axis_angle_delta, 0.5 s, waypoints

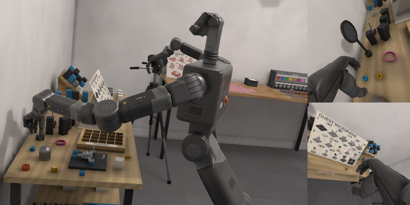R 418 -442 313, 0 1 -100, 99 11 0, 45, tips 15 17 124, 24 77 125, 6 77 126, -10 41 66, -21 39 60. L 634 344 84, -1 -1 -100, -88 47 0, 66, tips 14 -6 124, 23 -87 125, 6 -87 125, -10 -41 64, -22 -39 59. Base. Camera -297 1441 690, 33 -90 -27, -92 -38 14

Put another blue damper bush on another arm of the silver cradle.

right position: 0.0 0.0 0.0; gripper: 4.5; index: 0.0 0.0 0.0; ring: 0.0 0.0 0.0; little: 0.0 0.0 0.0
left position: 1.7 0.3 -3.6; rotation: 0.04 -0.07 1.00 8.9; thumb: 0.0 0.0 0.0; index: 0.0 0.0 0.0; middle: 0.0 0.0 0.0; ring: 0.0 0.0 0.1; little: 0.0 0.0 0.0
base: 0.0 0.0 0.0
